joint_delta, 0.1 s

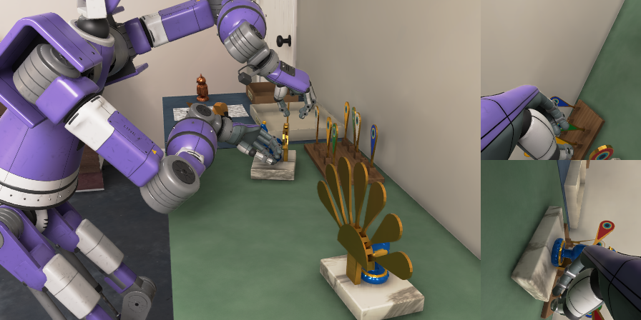R joints 72 3 -82 105 -16 -79 2, 479 149 880, 79 -29 -54, 36 93 2, 4, tips 15 37 124, 21 56 126, 4 56 125, -12 57 122. L joints 137 24 -106 109 61 -95 76, 536 95 1027, 4 45 -89, -100 0 -4, 21, tips 16 -29 124, 24 -65 125, 7 -65 125, -10 -41 63. Torso joints 410. Base. Camera 542 -1119 1371, -11 93 -36, 99 11 -2

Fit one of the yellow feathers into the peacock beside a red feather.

R500500500500500499500499t500500500i500500500m500501500 L485631522490493609473501t500501500i500500500m499500500r500501502 B500500500
